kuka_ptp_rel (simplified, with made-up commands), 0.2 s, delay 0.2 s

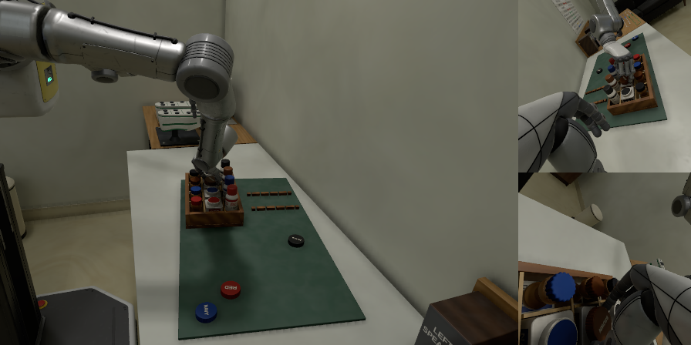R joints 80 36 -124 96 24 9 7, 554 5 88, 35 23 -91, -55 83 0, 29, tips 13 18 134, 16 79 136, 7 47 80, -11 43 71. L joints 24 56 -19 111 84 -75 -34, 573 310 211, 0 0 -100, -34 94 0, 60, tips 12 -13 134, 26 -89 136, 7 -89 135, -11 -44 71. Torso joints 817. Base. Camera 310 -1050 636, 33 84 -43, 94 -34 7

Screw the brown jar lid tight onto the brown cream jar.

R: PTP_REL {A1 -4.95, A2 2.24, A3 6.65, A4 3.54, A5 0.01, A6 -9.85, A7 1.68}
R: GRIP(11.3)
R: SET_thumb({thumb_x 0.1, thumb_y 6.1, thumb_z -1.2})
R: SET_index({index_x 0.1, index_y -6.1, index_z -1.7})
R: SET_middle({middle_x 0.0, middle_y 0.0, middle_z -1.6})
R: SET_ring({ring_x 0.0, ring_y 0.0, ring_z -1.0})
L: PTP_REL {A1 -0.01, A2 0.02, A3 0.00, A4 0.11, A5 -0.03, A6 -0.01, A7 0.09}
L: GRIP(59.8)
